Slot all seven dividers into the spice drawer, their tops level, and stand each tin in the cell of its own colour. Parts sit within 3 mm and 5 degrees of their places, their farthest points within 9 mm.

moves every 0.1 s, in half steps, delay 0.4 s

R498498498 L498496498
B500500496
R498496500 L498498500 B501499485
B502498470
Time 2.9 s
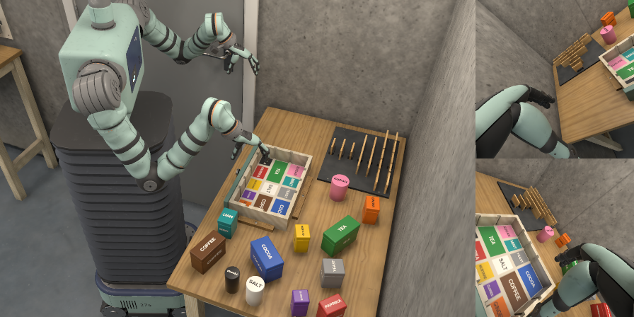C542 R508727503500600500600500498081t513490603i518589604m503590605e434733489 L505715605500600500400500502081t513510603i518411604m503410605e446719649

B504498456
B504498445
B505497438
B505496432
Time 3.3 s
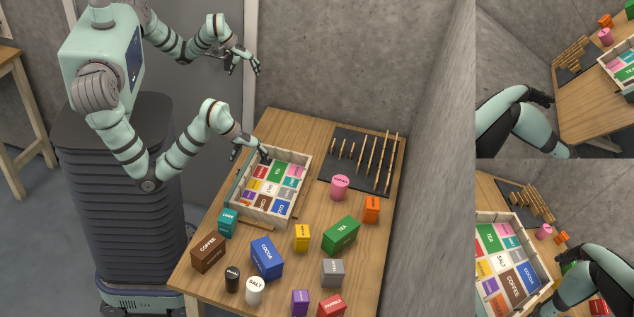C542 R506727500500600500600500495081t513490603i518589604m503590605e433733489 L506715602500600500400500505081t513510603i518411604m503410605e448719648

B505496430
B505497432
B505497438
B504497446
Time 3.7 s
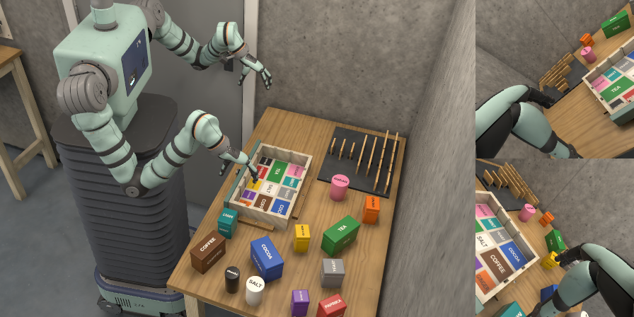C542 R498727481500600500597500477081t513490603i518589604m503590605e424733484 L515715581500600500403500523081t513510603i518411604m503410605e464720638

B503498457
B502499470
B501499485
B501500494
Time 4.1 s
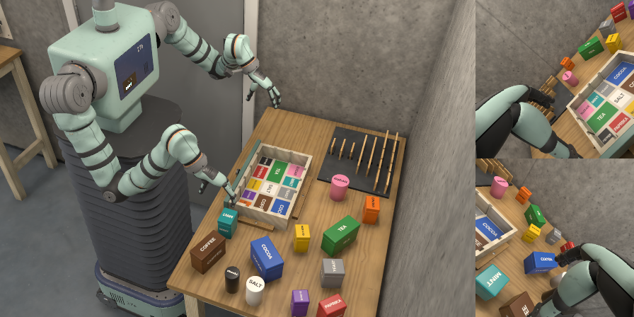C542 R483727461500600500591500458081t513490603i518589604m503590605e410733479 L520715556500600500409500542081t513510603i518411604m503410605e482719622

B501502491
B501505481
B501507471
B502508463
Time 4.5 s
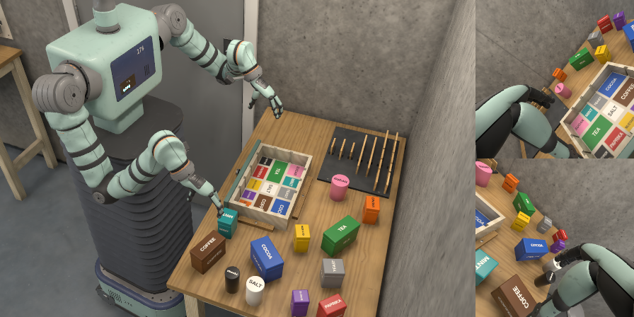C542 R476727455500600500587500451081t513490603i518589604m503590605e404733478 L521715546500600500413500549081t513510603i518411604m503410605e489719613

B503510454
B503512446
B503513440
B504514434
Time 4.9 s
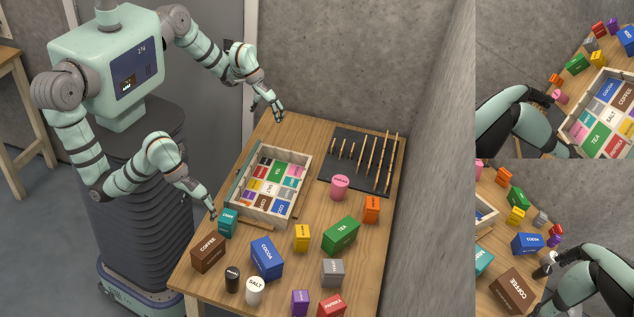C542 R471727452500600500584500445081t513490603i518589604m503590605e401733479 L522715540500600500416500555081t513510603i518411604m503410605e494719609

B504515429
B505516425
B505517423
B505517422
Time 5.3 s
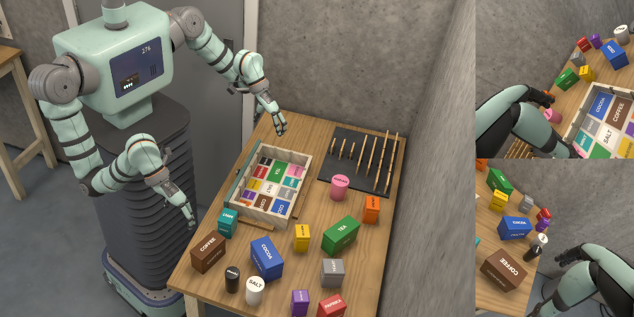C542 R457727446500600500573500431081t513490603i518589604m503590605e394733485 L523715524500600500427500568081t513510603i518411604m503410605e506719598

B505517422
B505517423
B504516425
B504515428
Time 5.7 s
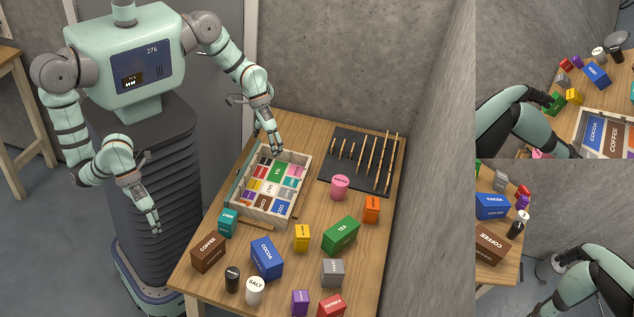C542 R437727442500600500555500416081t513490603i518589604m503590605e385733494 L519715503500600500445500584081t513510603i518411604m503410605e520719579

B504514433
B504513439
B504512446
B503511453
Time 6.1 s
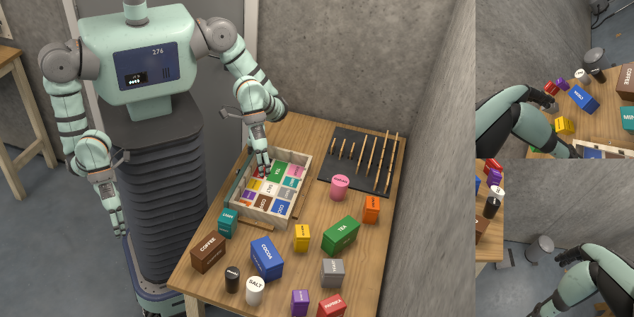C542 R417727443500600500533500406081t513490603i518589604m503590605e378733506 L511715483500600500467500594081t513510603i518411604m503410605e530719556

B502509461
B501506470
B501504479
B501503488
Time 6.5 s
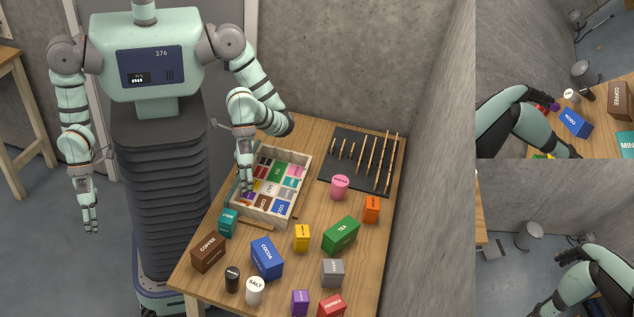C542 R402727447500600500516500401081t513490603i518589604m503590605e375733517 L501715468500600500484500599081t513510603i518411604m503410605e533719536

hold
hold
hold
hold
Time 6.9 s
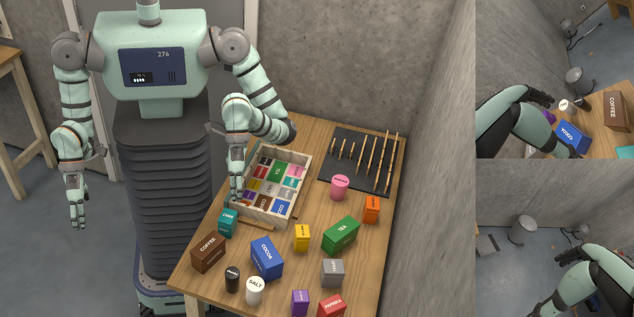C542 R395727450500600500508500400081t513490603i518589604m503590605e374733523 L496715463500600500492500600081t513510603i518411604m503410605e534719526

R498492502e481494495 L498492502e520482499
R500478502e441472485 L498478502e560432497
R500462502e433450486 L498462502e580386495
R496454503e463444496 L498452502e576366496
R499452504e488450502 L499450504e562368496
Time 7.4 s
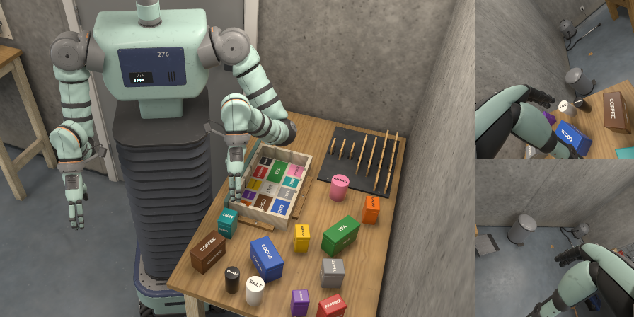C542 R395727450500600500507500400081t513490603i518589604m503590605e374733523 L496715463500600500493500600081t513510603i518411604m503410605e534719525

R501458504e494456503 L501456504e546380497
R498472502e493462505 L500470502e534400499
R498488500e495482505 Le524430498
hold
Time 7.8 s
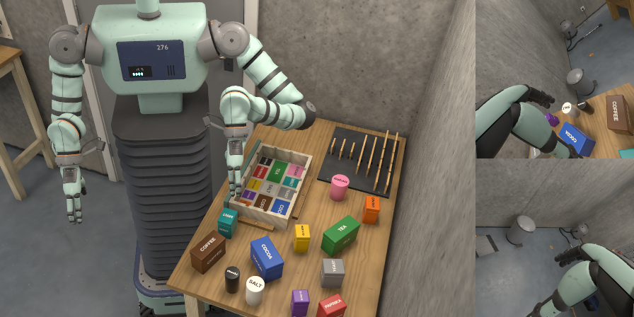C542 R395720450500600500507500400081t513490603i518589604m503590605e364725520 L495708462500600500493500600081t513510603i518411604m503410605e549698524

hold
hold
hold
L516502514t500498501i500502501m500503500
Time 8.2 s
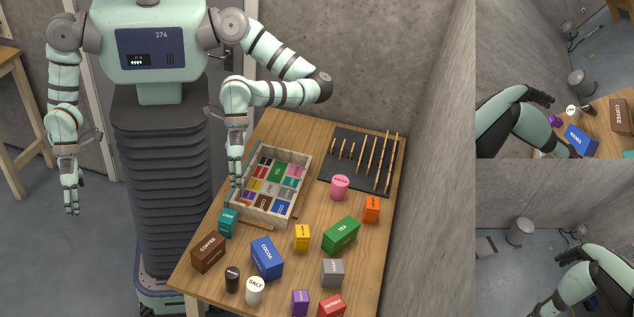C542 R395713450500600500507500400081t513490603i518589604m503590605e363717521 L496702463500600500493500600081t513510603i518411604m503410605e557675523

L539510526t500492501i500508501m500508500
L561518541t500489501i500511501m500512500
L579526552t500488500i500512500m500512500
L588530555t500488500i500511500m500512500
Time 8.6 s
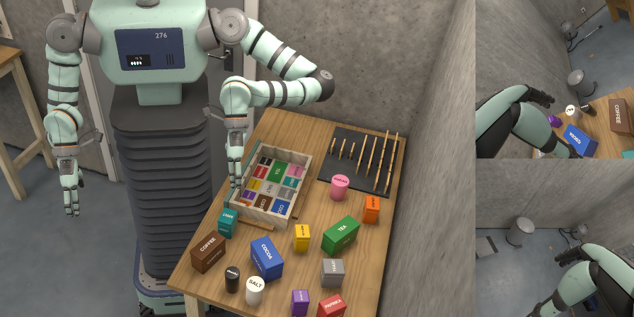C542 R395714450500600500507500400081t513490603i518589604m503590605e363717521 L496702463500600500493500600081t513510603i518411604m503410605e557675523

L588530555t500488500i500511500m500512500
L586530555t500487500i500512500m500512500
L585530553t500487500i500511500m500512500
L583530554t500489500i500512500m500512500
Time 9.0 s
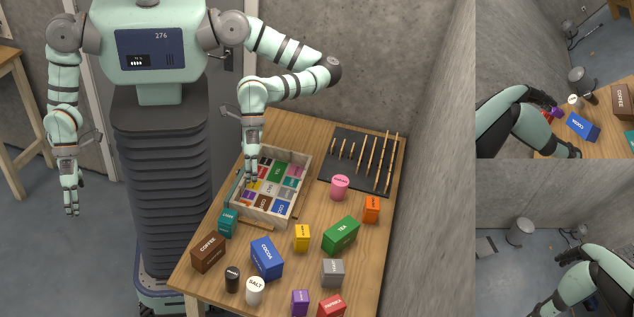C542 R395714450500600500507500400081t513490603i518589604m503590605e363717521 L506706469500600500493500600069t513502605i518420606m503420605e565671541

L584530556500496500500t500490500i500512500m500512500
Re500500502 L584530556502488500500t500491500i500506500m500505500e488480577
L586530557502480500500t500497500i500505500m500505500e486512579
L588530559500468500500t500497500e479528574
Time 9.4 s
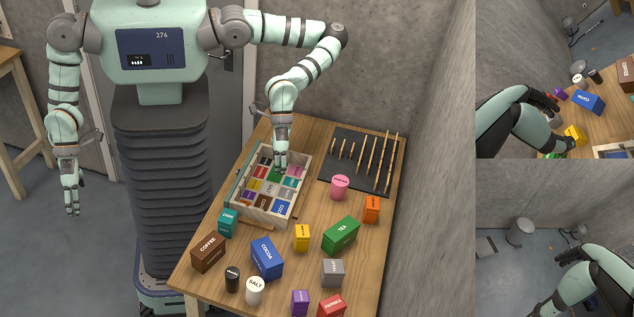C542 R395714450500600500507500400081t513490603i518589604m503590605e363717521 L529714482500600500493500600038t513486605i518436605m504436605e571656564

L588532559500458498500t500498499i500505499m500503499e477534572
L586532557502454498500t501490497i500508497m500504498
L584530556502452500500t500499500i500500499m500501500
L584532556500452500500i500497501m500499501
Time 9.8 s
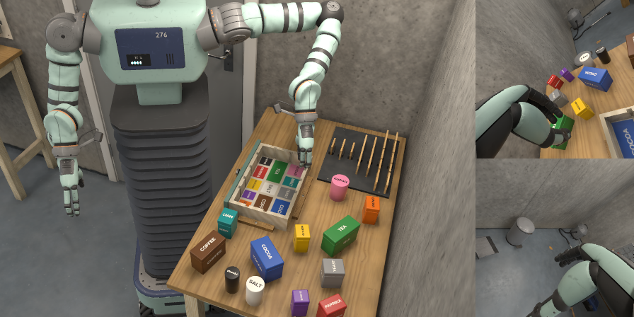C542 R395714450500600500507500400081t513490603i518589604m503590605e363717521 L546720492499600500488500599018t513476605i518445606m504445605e569649581

L586532555500454500500
L586532555502454500500i500498501
L584532556502452500500
L583532554500452500500
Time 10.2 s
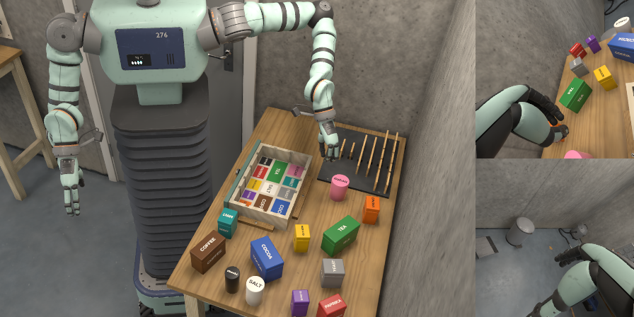C542 R395714450500600500507500400081t513490603i518589604m503590605e364717521 L569728506499600500454500589007t513470603i518452604m504449604e564656595

L583532554500454498500
L583534554500458498500e493528497
L581534554500464500500
L583532554502476500500
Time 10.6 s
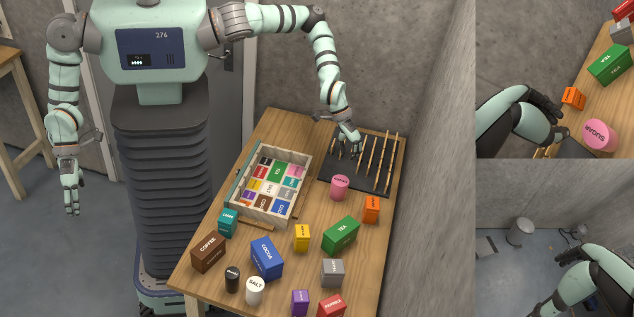C542 R395714450500600500507500400081t513490603i518589604m503590605e364717521 L589736518499600500427500568014t513474604i518447605m504448606e559662601

L583534552502488500500
L583536552
L581538552500498500500
L576544549
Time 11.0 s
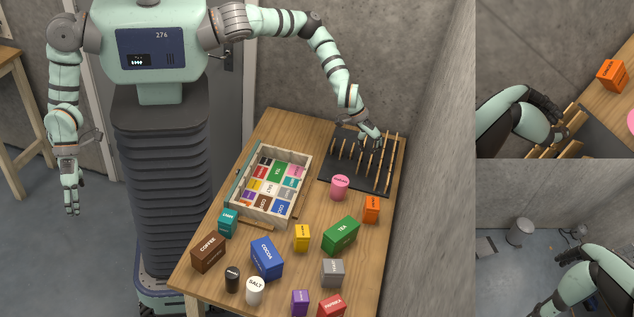C542 R395714450500600500507500400081t513490603i518589604m503590605e363717521 L608743530500600499409500542014t513474604i518448605m504447606e558668601

L572548543
L551546530
L525544514
L505530503
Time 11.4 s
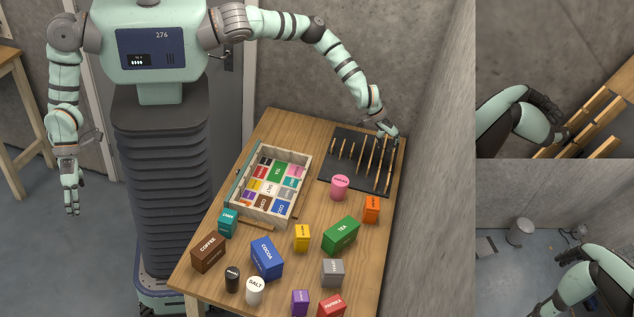C542 R395714450500600500507500400081t513490603i518589604m503590605e363717521 L626750540500600500407500538014t513474604i518448605m504447606e561669595

hold
hold
hold
hold
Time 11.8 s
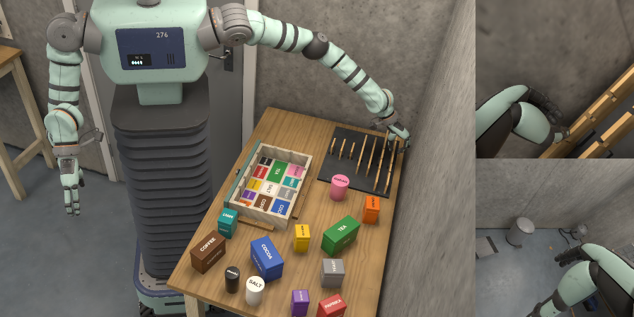C542 R395714450500600500507500400081t513490603i518589604m503590605e363717521 L640761549500600500407500538014t513474604i518448605m504447606e562679584

hold
L496496499
L494494499
hold
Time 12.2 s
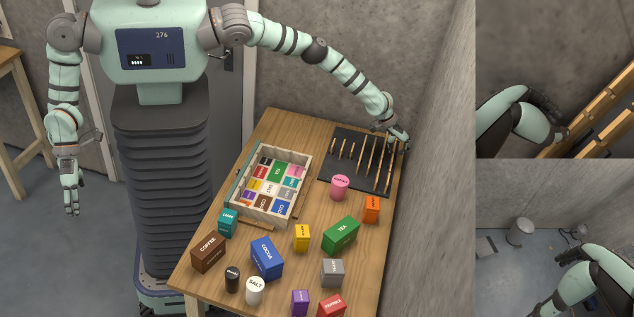C542 R395714450500600500507500400081t513490603i518589604m503590605e363717521 L640762549500600500407500537014t513474604i518448605m504447606e561680582

hold
hold
L498512500
L498528500
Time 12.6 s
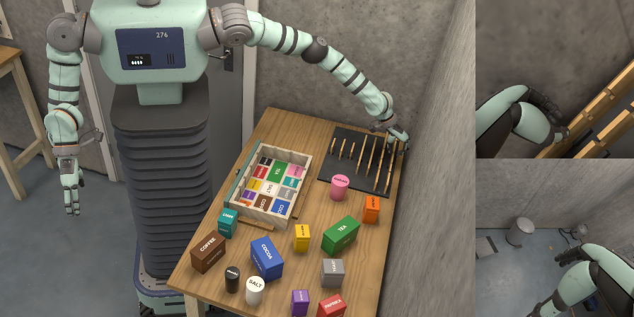C542 R395714450500600500507500400081t513490603i518589604m503590605e363717521 L640762549500600500407500537014t513474604i518448605m504447606e561680583

L498534500
L498530500
L498516500
hold
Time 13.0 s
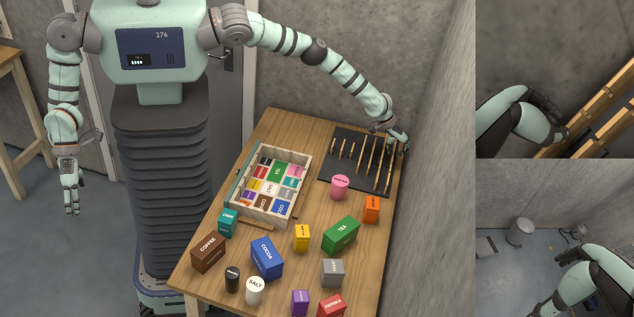C542 R395714450500600500507500400081t513490603i518589604m503590605e363717521 L640765549500600500407500537014t513474604i518448605m504447606e561681582

hold
Lt500497500i500503500m500503500
Lt500495500i500505500m500506500
Lt500495500i500505500
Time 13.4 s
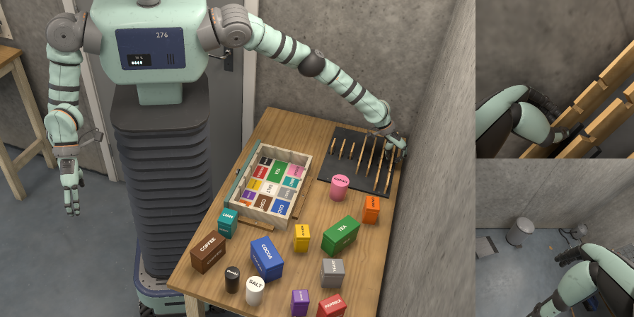C542 R395714450500600500507500400081t513490603i518589604m503590605e363717521 L640771549500600500407500537014t513474604i518448605m504447606e559688575

Lt500495500i500506500m500506500
Lt500495500i500506500m500506500
Lt499500500i500506500m500501500
Lt500495498i500503498m500502498
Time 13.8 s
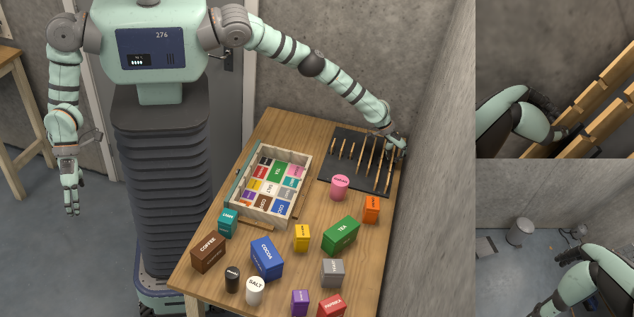C542 R395714450500600500507500400081t513490603i518589604m503590605e363717521 L640770549500600500407500537008t513471605i518451606m504451606e559688575

Lt501490496i499504497m500502497
Lt501488496
Li499505498m500504499
Li500507498
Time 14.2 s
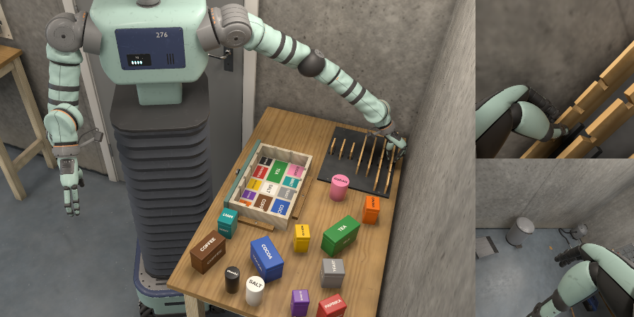C542 R395714450500600500507500400081t513490603i518589604m503590605e363717521 L640770549500600500407500537003t513470605i518454606m503454607e559688575

hold
hold
hold
hold
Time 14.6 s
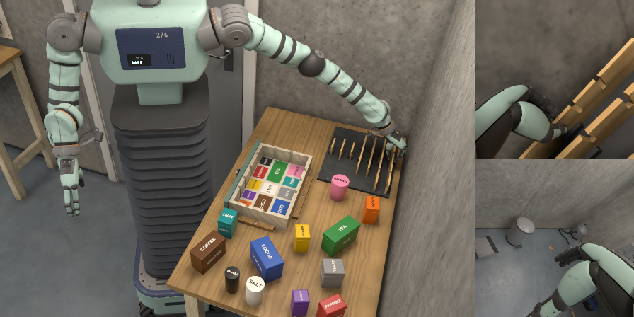C542 R395714450500600500507500400081t513490603i518589604m503590605e363717521 L640770549500600500407500537002t513468604i517454605m503454605e559688575

hold
L496494501
hold
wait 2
L498472502
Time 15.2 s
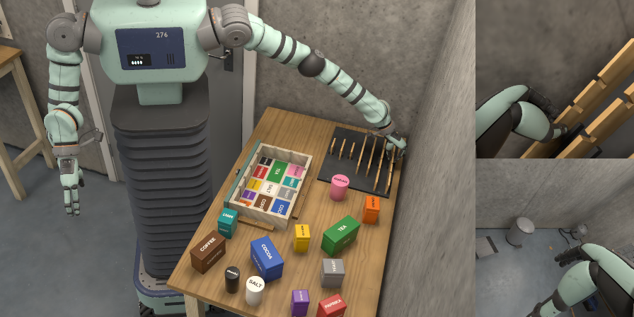C542 R395714450500600500507500400081t513490603i518589604m503590605e363717521 L640770549500600500407500537002t513469604i518454606m503454606e559688575

L498448502
L494428501
L488416500
L454430493
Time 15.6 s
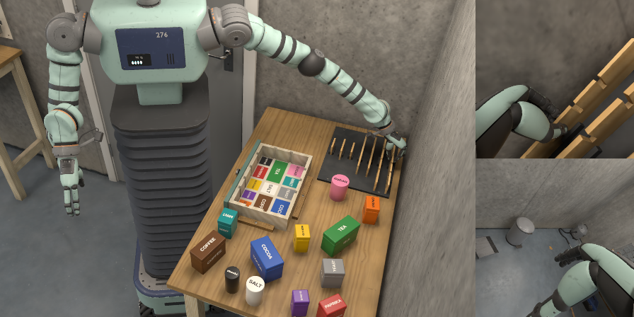C542 R395714450500600500507500400081t513490603i518589604m503590605e363717521 L640770549500600500407500537002t513469604i518454606m503454606e559687576

L416450483e494430566
L397472478498500502500
L393486478
L393492478
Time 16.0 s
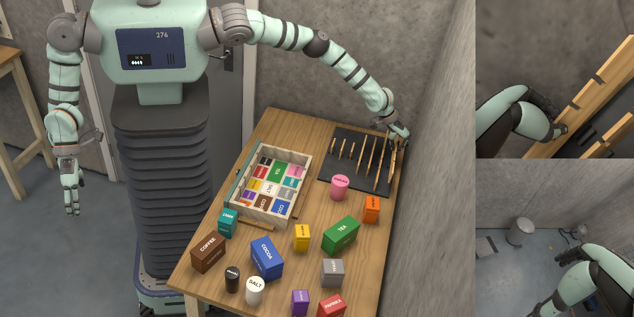C542 R395714450500600500507500400081t513490603i518589604m503590605e363717521 L640756549500600500407500537002t513469604i518454606m503454606e563673587

L395494478500500500500
L397496478
L398496480
L395496478
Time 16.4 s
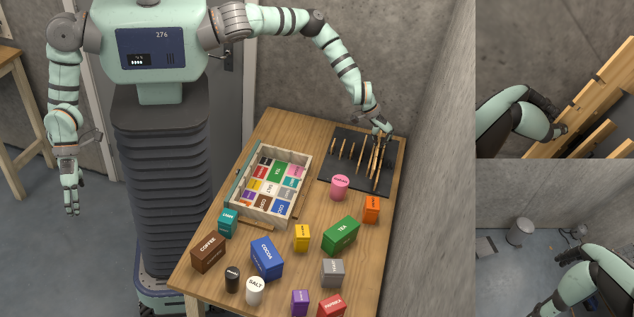C542 R395714450500600500507500400081t513490603i518589604m503590605e363717521 L619750545500600500407500537002t513469604i518454606m503454606e558665602

L393498478e467534519
L395498478e466536515
L395498478e465540510
L395496478e462544504
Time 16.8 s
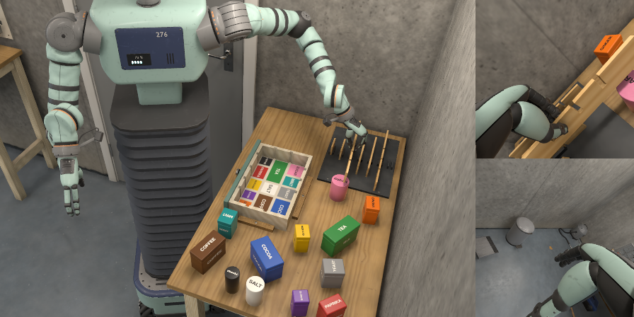C542 R395714450500600500507500400081t513490603i518589604m503590605e363717521 L596749540500600500407500537002t513469604i518454606m503454606e550672611

L395498478e460550500
L396498480e455554497
L395498478e450556492
L397498478e447556486
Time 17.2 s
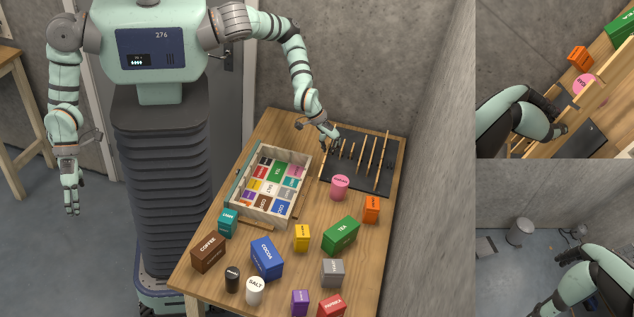C542 R395714450500600500507500400081t513490603i518589604m503590605e363717521 L573749536500600500407500537002t513469604i518454606m503454606e542680614

L397498478e441556483
L398502480e436556480
L402506481e438548479
L425512484
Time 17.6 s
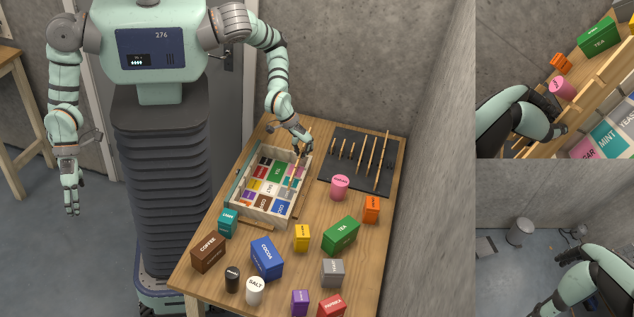C542 R395714450500600500507500400081t513490603i518589604m503590605e363717521 L550749531500600500407500537002t513469604i518454606m503454606e531692614

L454518489
L479512495
L494502501
hold
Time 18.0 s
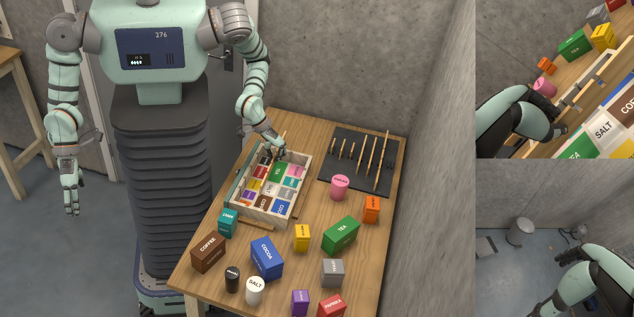C542 R395714450500600500507500400081t513490603i518589604m503590605e363717521 L527750527500600500407500537002t513469604i518454606m503454606e517705610

hold
L500498500
hold
L502498500
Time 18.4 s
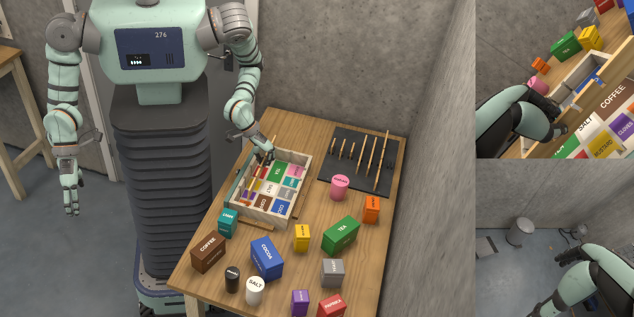C542 R395714450500600500507500400081t513490603i518589604m503590605e363717521 L521753525500600500407500537002t513469604i518454606m503454606e513707608

L504500499
hold
hold
hold
L498508500503504491500
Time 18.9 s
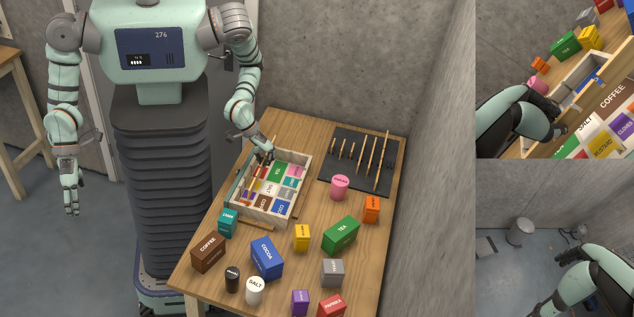C542 R395714450500600500507500400081t513490603i518589604m503590605e363717521 L521753525500600500407500537002t513469604i518454606m503454606e513707608

L496518499504506485500
L495514497502504489500
hold
hold
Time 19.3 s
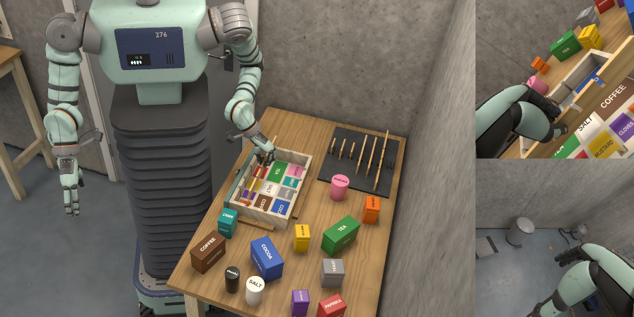C542 R395714450500600500507500400081t513490603i518589604m503590605e363717521 L521754525501600500407500538002t513469604i518454606m503454606e513707608

hold
hold
L500504502
L500512502502498500500
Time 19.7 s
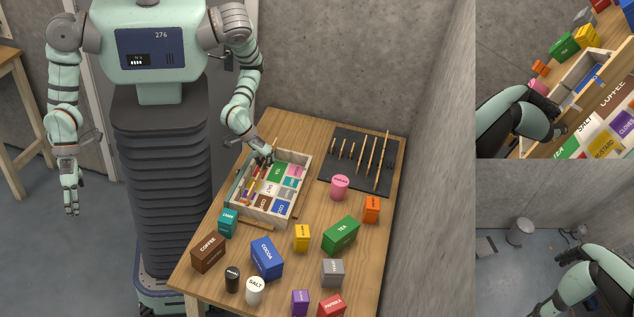C542 R395714450500600500507500400081t513490603i518589604m503590605e363717521 L521757525507600502409506540002t513469604i518454606m503454606e513708606

L498512502t501491497i499507497m501505497
L498508500e510500496
L500502498e510500496
L499500496
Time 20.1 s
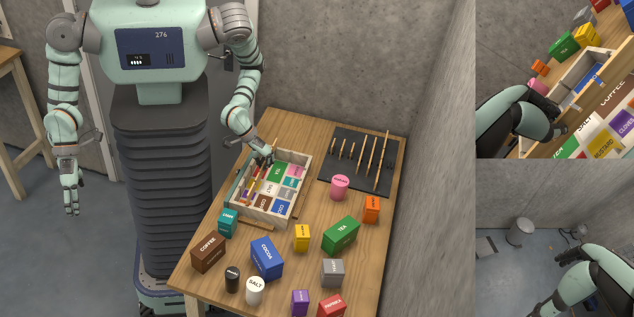C542 R395714450500600500507500400081t513490603i518589604m503590605e363717521 L521758525507600502409506540002t513469604i518454606m503454606e513708606

L500502498498500500500m500503498
L500504502
hold
hold
